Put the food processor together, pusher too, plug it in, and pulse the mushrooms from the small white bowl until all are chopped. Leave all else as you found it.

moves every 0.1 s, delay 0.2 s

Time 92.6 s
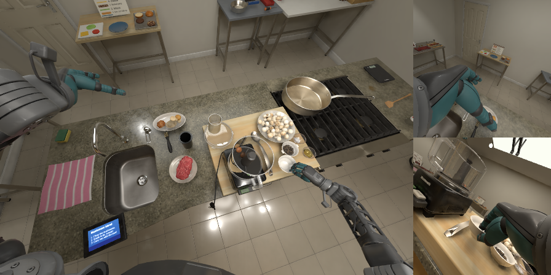C566 R624702285464584542447445565000t514540624i521553626m503551625r488558621e619618194 L429576324542572555583494444096t515512623i521394624m504394625r487393622e356574242

R499520500
R500512499
R501506500
hold
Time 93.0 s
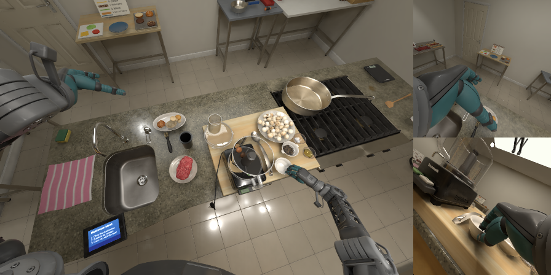C566 R624713285464583542447445564000t514540624i521553626m503551625r488558622e610626208 L429576324542572555583494444096t515512623i521394624m504394625r487393622e356574242

hold
hold
hold
R500500500t501521491i499483492m501495497r500498499
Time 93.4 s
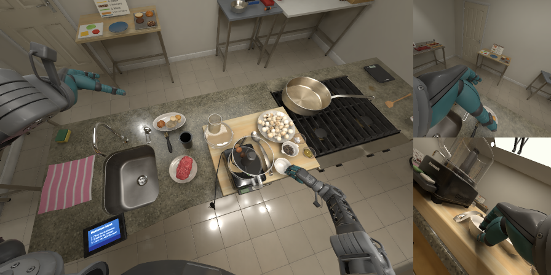C566 R624714285465584542447445564000t514540624i521553626m503551625r488558622e608626211 L429576324542572555583494444096t515512623i521394624m504394625r487393622e356574242

Rt500507498i500494498m500498499r500499500
Rt500499500i501501500m500501500r500501500
Rt501497500i503503500m500503500r500504500
Rt500495500i501505500m500505500r500504500
Rt500486500i501514499m500511500r500509500
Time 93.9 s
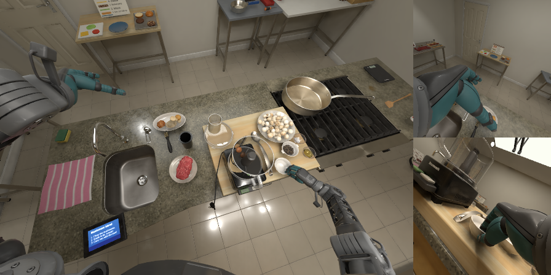C566 R624714285465584542447445564000t514539624i520554626m503552625r488558622e608626211 L429576324542572555583494444096t515512623i521394624m504394625r487393622e356574242

Rt501488500i501514499m500513500r500508500
Rt501493500i500508499m501510500r500505500
Ri500501500
hold
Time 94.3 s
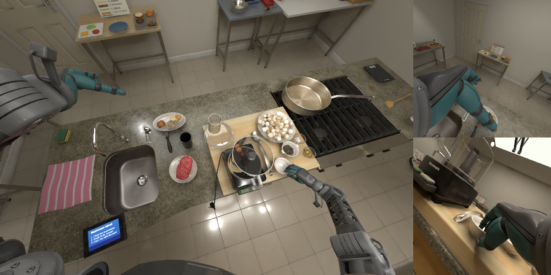C566 R624714285465584542447445564022t514528624i521566625m503563625r488566622e608626211 L429576324542572555583494444096t515512623i521394624m504394625r487393622e356574242

hold
hold
R501495500 L503505502500501500500
R501489500 L508511504500503500500
R502482499500501499500 L515519508500506501500
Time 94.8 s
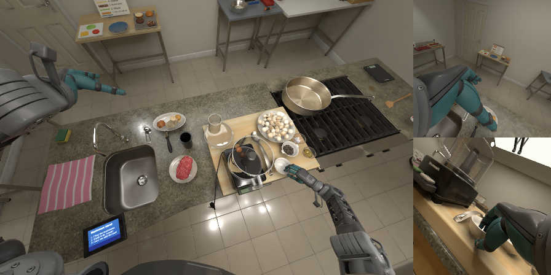C566 R624714285465584542447445564026t515526624i521567625m504568625r488568622e608626211 L429576324542572555583494444096t515512623i521394624m504394625r487393622e356574242

R501477500 L519526511500509501500
R500474500500500500500 L524534514500511501500
R500474500 L528539517500512502500
R500479500 L531542518500513502500
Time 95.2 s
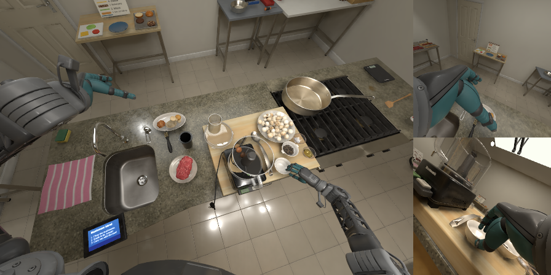C566 R625707285466584542447446565026t515526624i521567625m504568625r488568622e615622199 L435583327546572551578495437096t515512623i521394624m504394625r487393622e358580245

R500485500 L531542517500513501500
R499493500 L530542517500513501500
L530542518501513501500
L530542518501513501500e517523510
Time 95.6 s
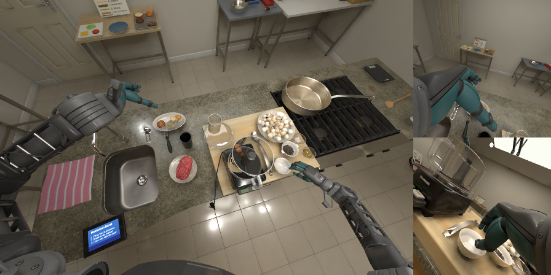C566 R624698285465584542447446565026t515526624i521567625m504568625r488568622e620617192 L448601334553574542565496424096t515512623i521394624m504394625r487393622e363592250

L530542518500513502500e518522511
L530542518500513502500e520522511
L531542518500513501500e521522511
L530542518500513501500e522520511
